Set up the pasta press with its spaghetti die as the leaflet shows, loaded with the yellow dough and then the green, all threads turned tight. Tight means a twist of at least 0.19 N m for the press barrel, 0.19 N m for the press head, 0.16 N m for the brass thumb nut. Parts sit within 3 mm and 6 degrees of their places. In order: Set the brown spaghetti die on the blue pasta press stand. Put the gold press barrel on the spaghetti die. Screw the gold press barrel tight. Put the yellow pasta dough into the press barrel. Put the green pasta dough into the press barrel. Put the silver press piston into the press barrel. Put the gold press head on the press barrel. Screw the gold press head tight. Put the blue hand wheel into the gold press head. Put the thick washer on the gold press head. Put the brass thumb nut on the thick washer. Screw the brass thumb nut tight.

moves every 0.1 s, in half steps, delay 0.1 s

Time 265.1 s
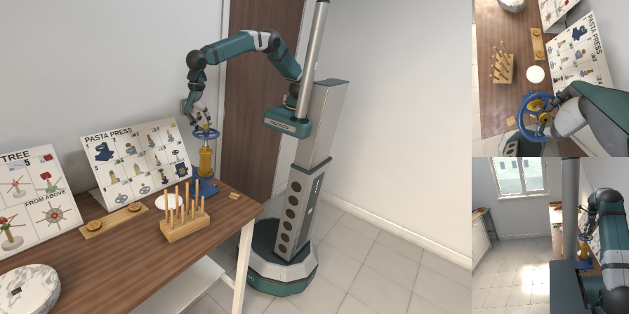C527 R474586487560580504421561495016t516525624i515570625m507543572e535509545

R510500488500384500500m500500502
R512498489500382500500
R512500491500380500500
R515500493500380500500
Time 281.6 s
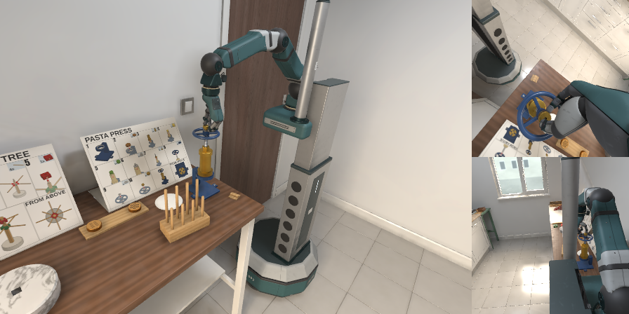C527 R478586486455580540559560447007t515532623i516565624m506543568e541507539

R505500515502390500500
R501500516502390500500
R497500515502392500500t499501499
R497500513500400500500i501497500
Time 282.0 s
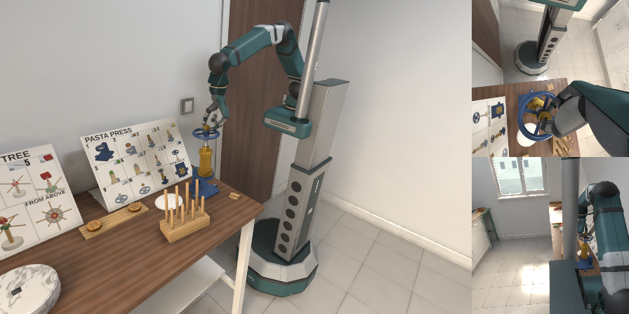C527 R478586487440580495579560506007t515532624i516566624m506543568e546500544

R495500507500438500500
R498500502500476500500
hold
Ri500496499
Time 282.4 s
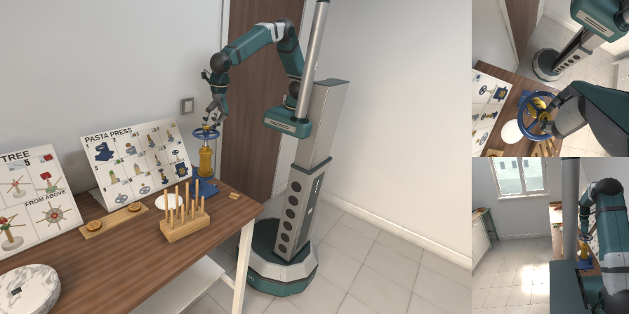C527 R478586488446580473572560535007t514533623i516566625m506543568e547498547

Rt500498501i499500500m500500506
R498500500t501502500i500497499m500500505
Rt502506499i501493499m500500501
Rt502508498i501491498m500500497
R500500500500502500500t501507498i501491498
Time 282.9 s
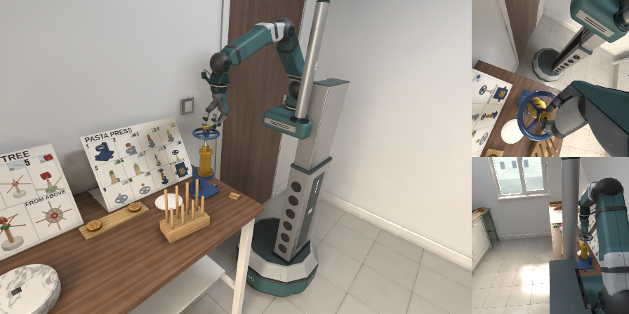C527 R478586488446580473572560535006t515533623i516566625m506543572e547498547

Rt501507498i501491497m500500497
Rt500502500i500495499m500500497
R498500500500502500500i500496499
R498500498500506500500m500501499
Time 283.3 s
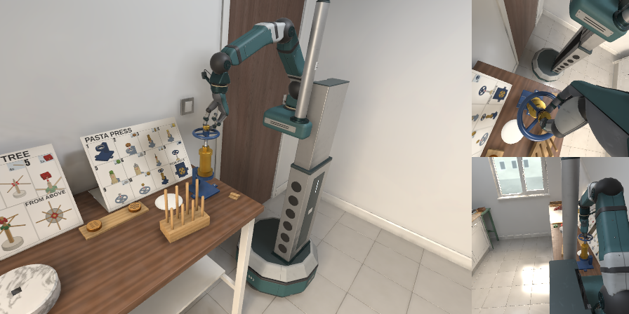C527 R478586488445580474572560534004t515535623i516565625m507543568e547498547

R500502498500512500500i501495499
R499502496500526500500
R500502492500556500500
R499502486500586500500m500500501
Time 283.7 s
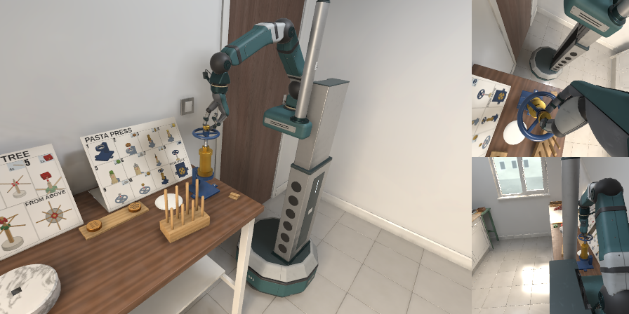C527 R478586488443580479575561527005t514534623i516565625m507544567e547498546

R499502484500604500500
R495502485500608500500
R493502485500610500500
R489502486500612500500
